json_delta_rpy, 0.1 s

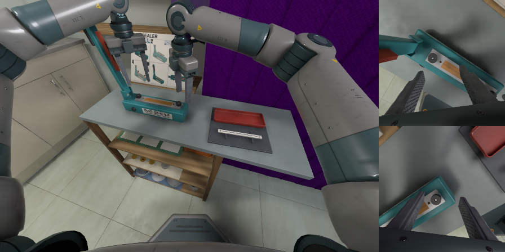R 610 34 137, 7 2 -100, -86 -50 -7, 72. L 668 237 171, 0 0 -100, 43 -90 0, 73. Base. Camera 135 2 448, 68 1 -74, 1 -100 0

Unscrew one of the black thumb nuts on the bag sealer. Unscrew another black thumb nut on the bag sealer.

{"right": {"position": {"x": 0.2, "y": 1.4, "z": -1.1}, "rotation": {"roll": -0.6, "pitch": 0.8, "yaw": -0.9}}, "left": {"position": {"x": 1.1, "y": 1.2, "z": -6.6}}}
